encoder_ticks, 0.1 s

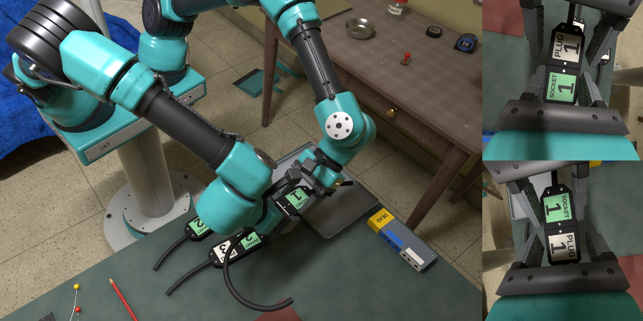R joints -11 50 77 31 47 88, 722 -33 943, 10 68 -72, 99 -15 -1, 73. L joints -11 56 66 27 62 81, 728 17 940, -10 -68 -72, -99 14 0, 55. Camera 973 -386 1621, -46 44 -77, 69 72 0
1925,2618,2924,2397,2577,3054,73,1918,2682,2800,2357,2758,2966,55

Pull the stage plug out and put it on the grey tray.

1926,2621,2925,2399,2574,3049,73,1918,2682,2799,2360,2759,2964,45
